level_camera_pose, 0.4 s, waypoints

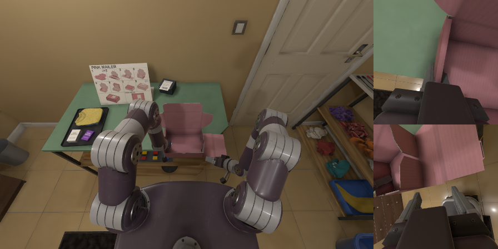R 161 842 314, -48 74 47, 84 54 0, 78. L -141 845 423, 0 90 43, 100 0 1, 13. Base. Head 0 54. Camera 1605, 0 82 57, 100 0 0
R540710329452574547584554500078 L465711356500590543600500501013 B500500500 E500500

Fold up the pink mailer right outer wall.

R540711329452574547584555500038 L465713355500590543600500501000
